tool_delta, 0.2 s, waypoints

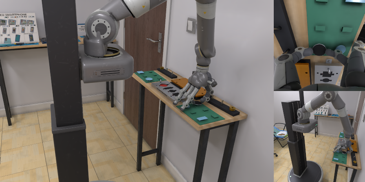R 328 560 1141, -1 100 0, -91 0 -41, 37, tips 0 -32 158, 30 114 166, 0 29 160, -30 115 164. Base. Camera 1427, 1 40 91, 100 -3 0

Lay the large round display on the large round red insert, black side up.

R497501483500500500485t500505498i500495503m500493497r500492505
